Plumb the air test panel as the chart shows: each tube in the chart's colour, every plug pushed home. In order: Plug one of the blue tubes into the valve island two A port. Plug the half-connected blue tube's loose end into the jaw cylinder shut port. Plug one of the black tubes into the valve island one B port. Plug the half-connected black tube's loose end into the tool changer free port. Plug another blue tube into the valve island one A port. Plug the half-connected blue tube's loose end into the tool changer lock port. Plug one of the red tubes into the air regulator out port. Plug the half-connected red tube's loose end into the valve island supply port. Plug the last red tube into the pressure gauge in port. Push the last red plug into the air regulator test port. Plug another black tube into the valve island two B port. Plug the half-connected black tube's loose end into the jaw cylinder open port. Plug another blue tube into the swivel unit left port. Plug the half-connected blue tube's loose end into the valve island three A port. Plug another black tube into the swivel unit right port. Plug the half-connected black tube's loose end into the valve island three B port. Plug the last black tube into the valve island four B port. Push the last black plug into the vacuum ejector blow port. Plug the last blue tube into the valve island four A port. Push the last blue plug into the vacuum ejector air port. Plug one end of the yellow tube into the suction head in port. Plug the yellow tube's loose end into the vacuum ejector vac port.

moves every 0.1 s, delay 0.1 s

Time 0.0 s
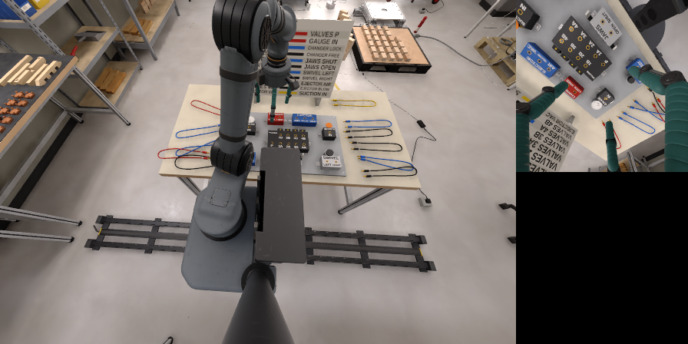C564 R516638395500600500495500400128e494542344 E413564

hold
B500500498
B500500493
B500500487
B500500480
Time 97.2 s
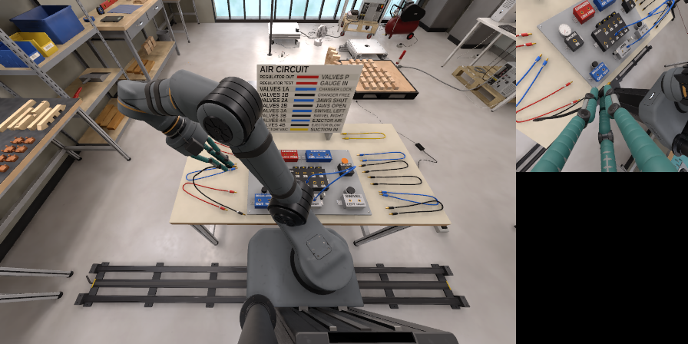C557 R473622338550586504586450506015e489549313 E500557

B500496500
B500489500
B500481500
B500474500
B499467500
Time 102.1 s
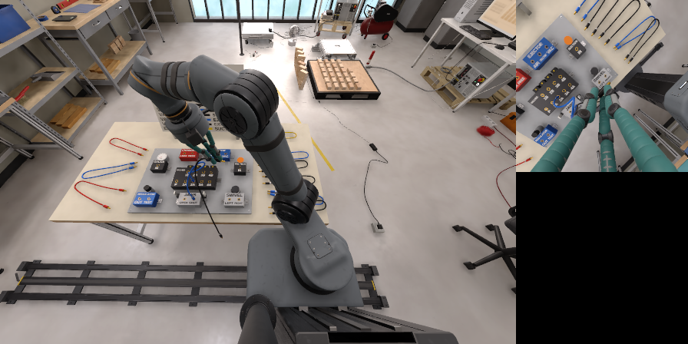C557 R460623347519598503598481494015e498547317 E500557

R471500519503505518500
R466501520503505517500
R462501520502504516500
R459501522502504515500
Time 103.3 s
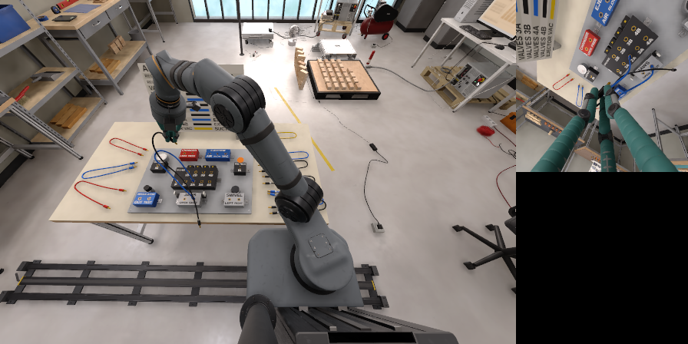C557 R412625372460591512588542477015e490557329 E500557

R484530508501502506500
R492539503
R498544501
R500546499
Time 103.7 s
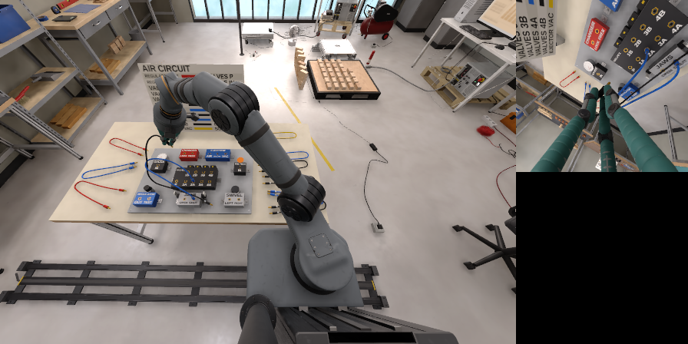C557 R405637377453587515583550475015e487562333 E500557

R501546499
R501546499
R500546499
R500544499
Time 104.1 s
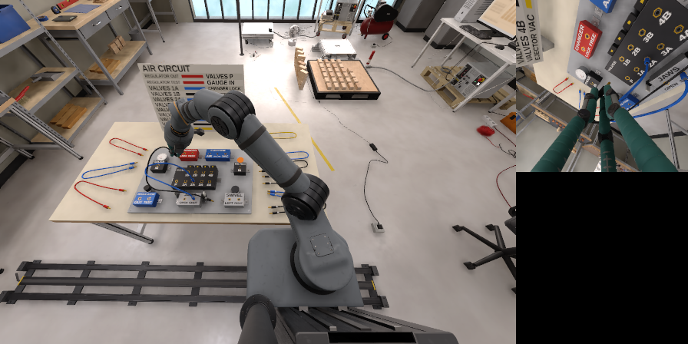C557 R405657377452587515583550475015e485569336 E500557

R501540499
R501533499
R500526499
R500518500
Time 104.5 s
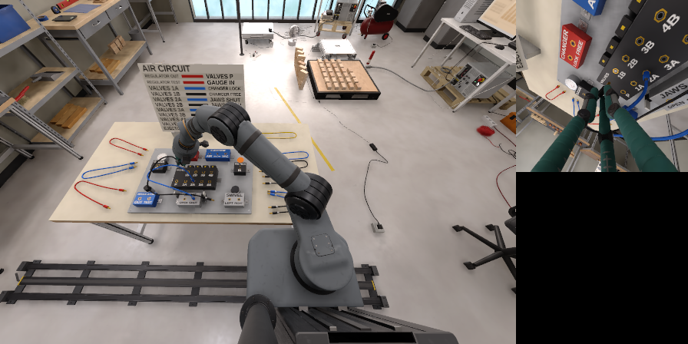C557 R405676377452587515583550475015e482581339 E500557

R500511500
R500504500
hold
hold
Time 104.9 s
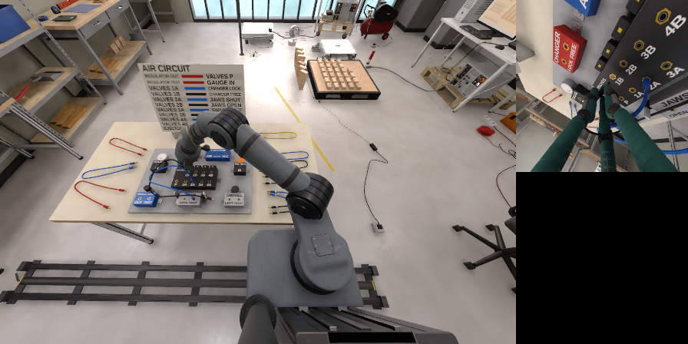C557 R405680377452587515583550475015e481583340 E500557

hold
R500503500
R499506500499499500500
R498509500498499500500
R498511500498499501500
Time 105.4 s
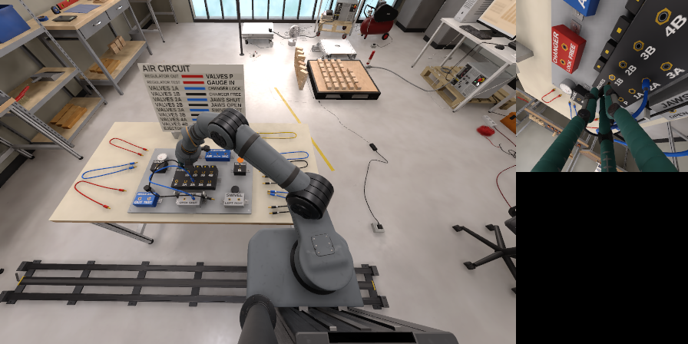C557 R405681377452587514583550475015e481584340 E500557

R499511500499499501500
R501508500
R502506500
R501505500
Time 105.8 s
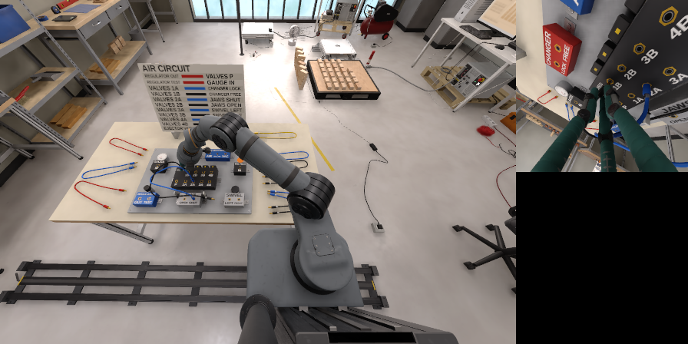C557 R404686377451587512583550475015e481588342 E500557

R500505499
R500505499
hold
hold
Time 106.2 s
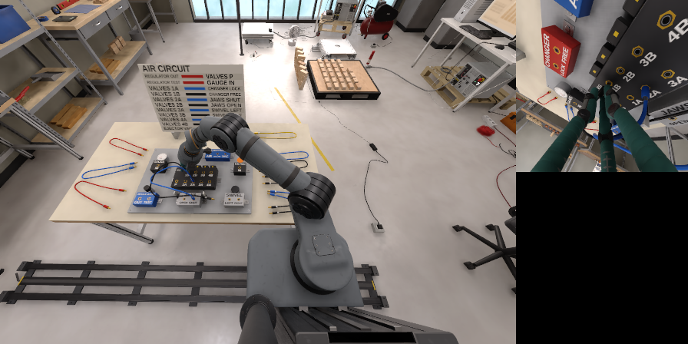C557 R405686377452587512583550475015e481589342 E500557

R499503499
R499501500
R499498500
R499496500
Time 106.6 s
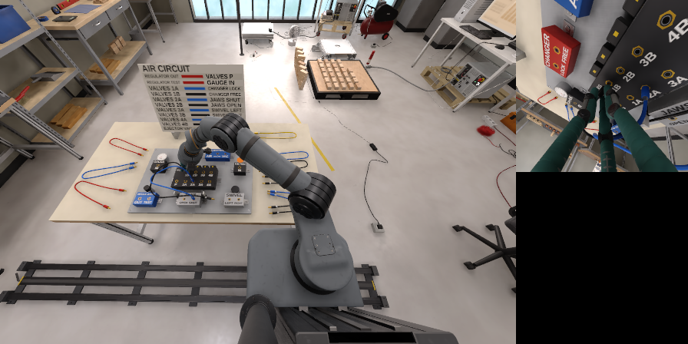C557 R405686377452587512583550475015e481588342 E500557

hold
R501500501
R501504501
R501505500
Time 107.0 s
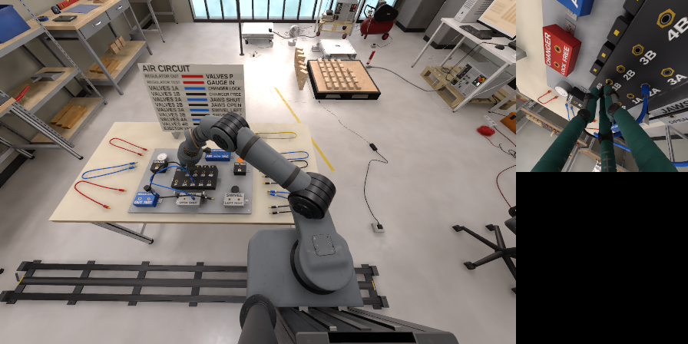C557 R405685377452587512583550475015e481588342 E500557

R502504500
R502505500
hold
hold
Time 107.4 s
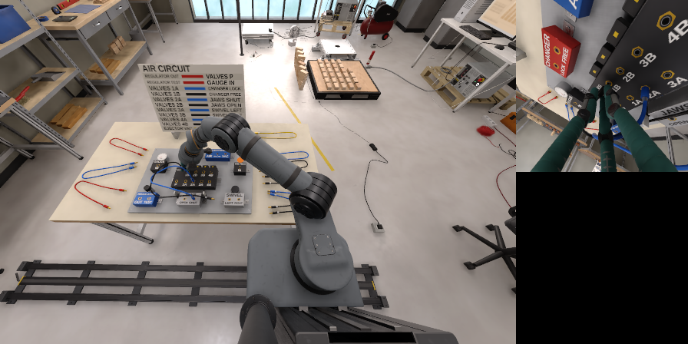C557 R405686377451586512583551476015e482589342 E500557

hold
R501503500
R500501500
R499498499
